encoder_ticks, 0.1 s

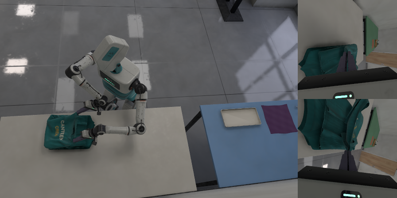R joints 120 -7 -116 104 83 -100 55, 463 -62 982, 60 -53 -60, 45 -40 80, 2. L joints 63 38 -55 96 -118 56 99, 646 83 977, 61 -52 -60, 46 -39 80, 6. Torso joints 324. Base. Camera 737 612 2587, -41 -17 -90, -59 80 12
3412,1964,731,3231,2997,911,2676,2,2766,2475,1423,3137,705,2686,3177,6,324,0,0,2048

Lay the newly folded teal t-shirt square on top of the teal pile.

3407,1959,731,3226,3000,910,2678,0,2762,2480,1423,3138,712,2684,3170,7,324,0,0,2048
